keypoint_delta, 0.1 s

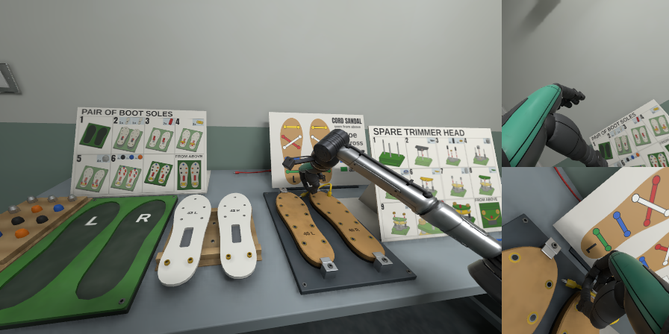R 212 292 487, 26 96 4, -16 1 99, 0, tips 17 41 108, 19 52 109, 6 44 74, -10 41 66, -22 39 60. L -278 -126 203, -11 66 75, 9 76 -65, 96, tips 15 12 123, 21 -106 124, 4 -106 125, -13 -107 122, -28 -104 102. Base. Head -8 6. Camera 328, 2 40 92, 100 -4 0

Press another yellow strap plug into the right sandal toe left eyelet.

R500500500501500495499500504t501503498i500498499m500500498r500500498l501500498 L500500500500500499500500499 B500500500 E500500
